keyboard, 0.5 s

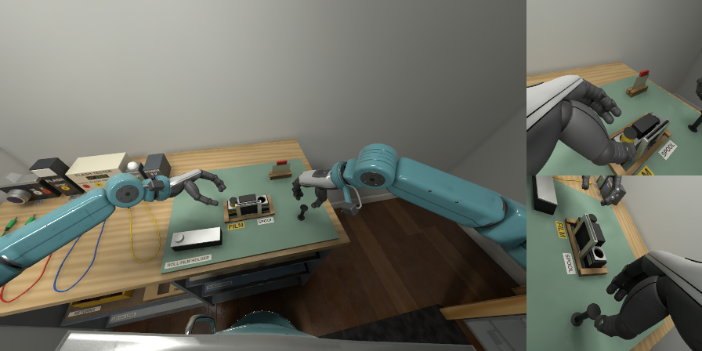R 130 438 300, 0 100 0, -78 0 63, 34, tips 15 22 124, 21 72 125, 4 71 125. L -139 433 317, 76 63 -16, -17 -4 -98, 43, tips 15 -18 124, 21 -76 126, 4 -75 125. Base. Head 2 48. Camera 557, 0 74 67, 100 0 0

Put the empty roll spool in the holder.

R> f5 L> a77 r38 s25 i10 e15 j26 z11 thumb 0 -1 0
